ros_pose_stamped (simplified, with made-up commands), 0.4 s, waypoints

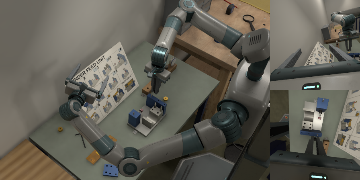R 481 42 154, 0 -1 -100, 99 -17 0, 12. L 697 287 393, 24 -96 -17, -95 -20 -23, 128. Camera 72 1131 1487, 28 -59 -76, -88 -48 4
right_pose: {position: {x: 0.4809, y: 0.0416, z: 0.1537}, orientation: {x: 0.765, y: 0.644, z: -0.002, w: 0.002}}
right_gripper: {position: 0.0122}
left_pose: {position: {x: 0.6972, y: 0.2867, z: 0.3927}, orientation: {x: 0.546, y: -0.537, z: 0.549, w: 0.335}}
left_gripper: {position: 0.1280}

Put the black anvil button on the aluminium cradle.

right_pose: {position: {x: 0.4563, y: 0.1023, z: 0.1163}, orientation: {x: 0.765, y: 0.644, z: 0.001, w: 0.000}}
right_gripper: {position: 0.0000}
left_pose: {position: {x: 0.6974, y: 0.2867, z: 0.3925}, orientation: {x: 0.546, y: -0.538, z: 0.549, w: 0.334}}
